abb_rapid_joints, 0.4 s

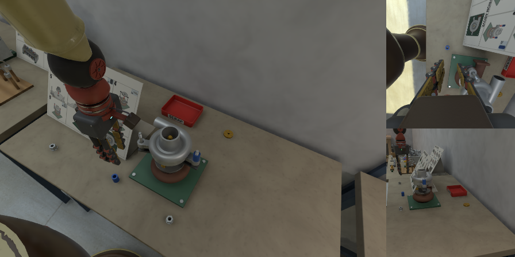R joints 19 4 52 108 1 16 -96, 397 -122 195, 1 0 -100, 97 -25 1, 36. Torso joints 412. Base. Camera 115 -308 672, 63 -4 -78, 5 -99 9
MoveAbsJ [18.8,3.6,52.0,107.8,1.0,15.6,-95.5], vmax, fine, tool0;
g_MoveTo 36.1;
Set_torso [411.8];
Set_base [0.0,0.0,0.0];

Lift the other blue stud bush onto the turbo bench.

MoveAbsJ [29.2,2.1,45.9,105.6,0.3,26.0,-105.2], vmax, fine, tool0;
Set_base [0.1,-0.1,0.0];
